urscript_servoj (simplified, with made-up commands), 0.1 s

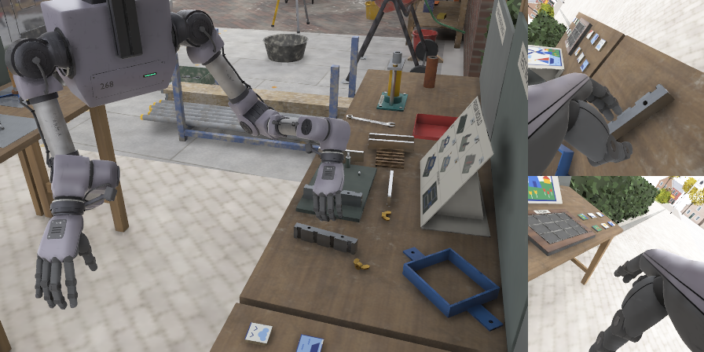R joints 12 -2 116 -24 -91 36, 499 -330 213, 14 2 -99, 73 -68 9, 96, tips 15 -12 123, 26 105 124, 5 106 125, -16 106 122, -40 102 103. L joints 8 27 101 51 -82 -57, 488 353 90, 11 14 -98, -48 88 7, 42, tips 15 -18 124, 23 -75 125, 5 -76 125, -13 -76 122, -34 -76 109. Torso joints 577. Base. Camera 1345 -480 890, -70 51 -50, 60 80 -3
right: servoj([0.2040, -0.0277, 2.0321, -0.4256, -1.5867, 0.6265])
right: rq_move(0)
right: set_thumb([0.015, -0.012, 0.123])
right: set_index([0.026, 0.105, 0.124])
right: set_middle([0.005, 0.106, 0.125])
right: set_ring([-0.016, 0.106, 0.122])
right: set_little([-0.040, 0.102, 0.103])
left: servoj([0.1470, 0.4787, 1.7670, 0.8925, -1.4363, -1.0001])
left: rq_move(143)
left: set_thumb([0.015, -0.018, 0.124])
left: set_index([0.023, -0.075, 0.125])
left: set_middle([0.005, -0.076, 0.125])
left: set_ring([-0.013, -0.076, 0.122])
left: set_little([-0.034, -0.076, 0.109])
set_torso([0.577])
set_base([0.000, 0.000, 0.0000])

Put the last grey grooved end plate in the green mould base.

right: servoj([0.2039, -0.0267, 2.0328, -0.4231, -1.5876, 0.6273])
left: servoj([0.1688, 0.3324, 1.7602, 0.6816, -1.4264, -1.0944])
left: set_middle([0.005, -0.075, 0.125])
left: set_ring([-0.014, -0.076, 0.122])
set_base([0.000, 0.000, 0.0001])
